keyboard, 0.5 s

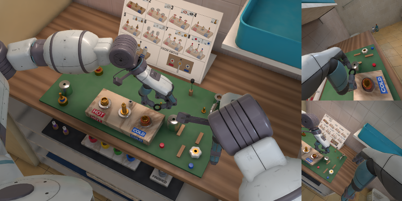R 169 679 403, 0 100 0, 39 0 92, 119, tips 21 -14 152, 30 130 154, 6 130 155. L 16 937 671, 0 100 -8, -98 1 17, 11, tips 24 -35 133, 26 -78 135, 8 -56 80. Base. Camera 1043, -1 80 60, 100 1 0

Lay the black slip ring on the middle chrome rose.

L> a104 r12 w18 q9 x11 index 0 1 0
